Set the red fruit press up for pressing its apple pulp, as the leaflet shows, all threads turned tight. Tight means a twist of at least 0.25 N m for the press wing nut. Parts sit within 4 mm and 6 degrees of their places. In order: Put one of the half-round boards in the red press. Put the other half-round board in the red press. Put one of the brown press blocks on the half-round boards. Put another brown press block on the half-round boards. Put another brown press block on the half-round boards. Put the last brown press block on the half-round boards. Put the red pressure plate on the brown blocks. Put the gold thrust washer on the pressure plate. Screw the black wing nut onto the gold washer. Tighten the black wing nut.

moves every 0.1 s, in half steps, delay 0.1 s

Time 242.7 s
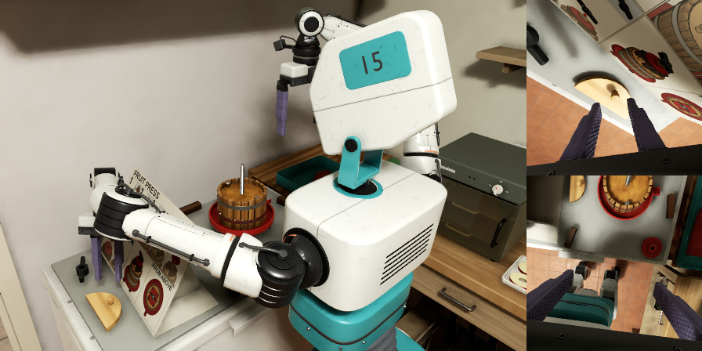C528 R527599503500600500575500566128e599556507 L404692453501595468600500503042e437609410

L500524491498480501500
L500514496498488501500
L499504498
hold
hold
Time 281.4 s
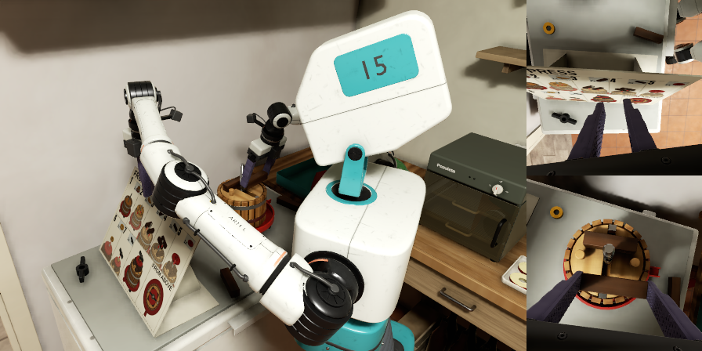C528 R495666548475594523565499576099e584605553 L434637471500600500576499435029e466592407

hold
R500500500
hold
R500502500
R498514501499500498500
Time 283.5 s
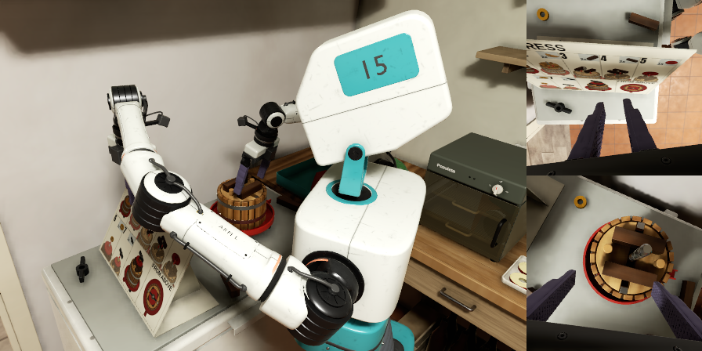C528 R493663537477596515552499585122e580601552 L429636460500600500576500435029e460591396

R485518403493464490500e445478489
R483526403496464491500e437478487
R481530404497466490500e433482487
R483536408497466490500e427490483
R482542411497466490500e422496479
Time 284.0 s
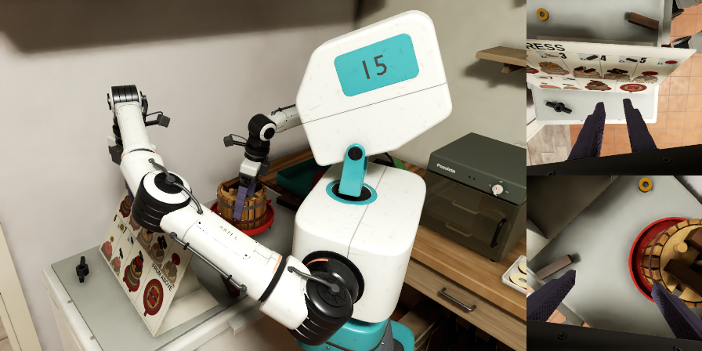C528 R490668510483598505521499598122e563595548 L429636460500600500576500435029e460591395

R482546415497464490500e420502475
R481552418498464492500e421510472
R482558424498466492500e420516466
R482564428500466491500
R484570437500466491500
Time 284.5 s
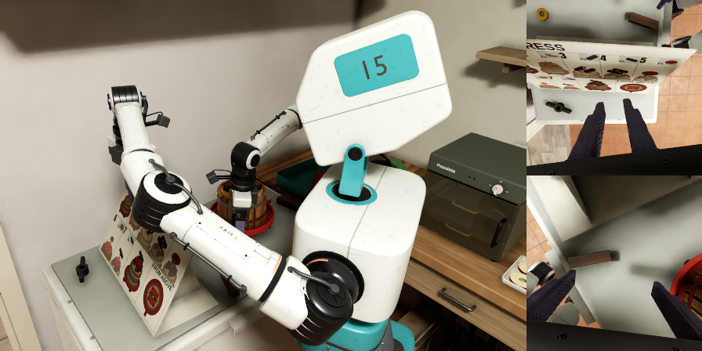C528 R485683484493600500484499599122e536598537 L429636460500600500576500435029e460591396

R488572445501468493500
R492564462502472495500
R495552478502480495500
R497528490501490497500
R499508498
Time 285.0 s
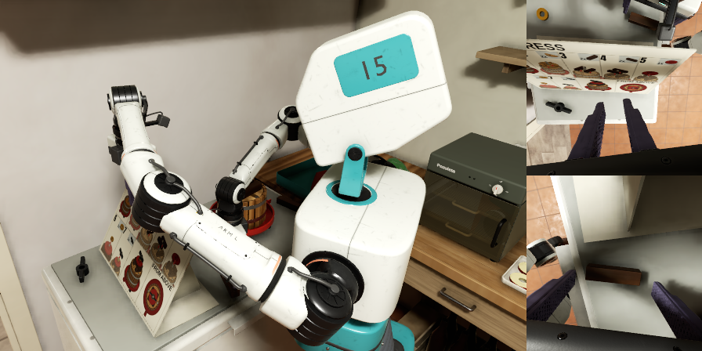C528 R483700473500600501460499592122e523606530 L429636460500600500576500435029e460591396

L500500500
hold
hold
hold
R500520500498498501500
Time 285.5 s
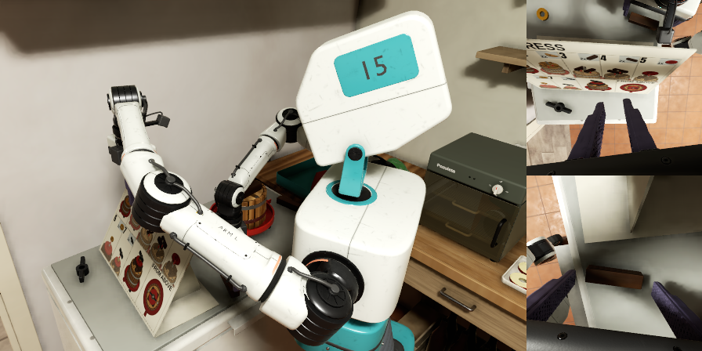C528 R482701473500600500460499592122e523606530 L429636460500600500576500435029e460591396

R500538500e491518496
R500544500e491516496
R500536500
R501522502
hold
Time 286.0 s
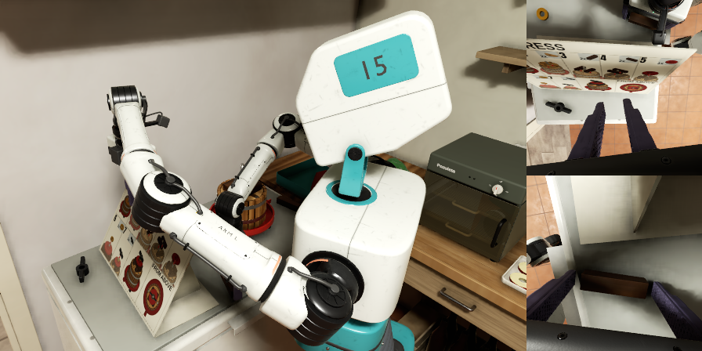C528 R483710473500600500459500591122e522610529 L429636460500600500576500435029e460591396

hold
R500500500500500500468
hold
R500500500
hold
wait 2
